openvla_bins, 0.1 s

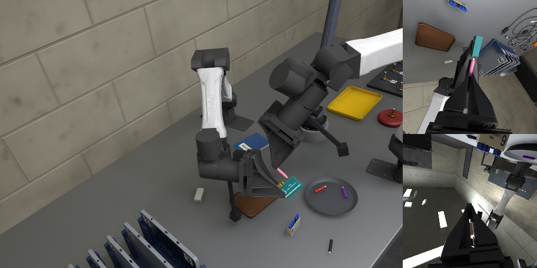R 184 139 842, 93 8 -36, 37 -26 89, 9. L 173 68 827, -53 74 41, -37 23 -90, 6. Camera 792, -14 -77 -62

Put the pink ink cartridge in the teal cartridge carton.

128 128 128 128 128 128 24 131 131 127 128 128 128 10
